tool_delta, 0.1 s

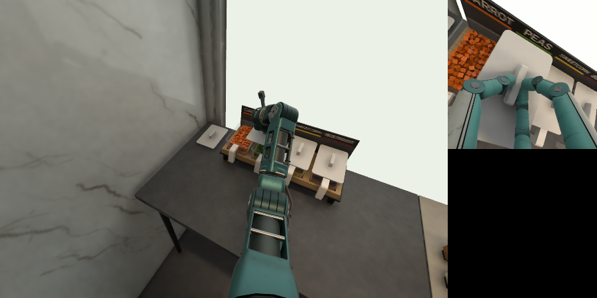R 185 517 645, 33 75 58, 87 -1 -49, 7, tips 0 -20 152, 6 4 150, -7 4 149. Base. Camera 1641, 0 71 71, 100 0 0

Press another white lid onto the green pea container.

R483500519500500500514t501535476i476474472m515482486 B500500500
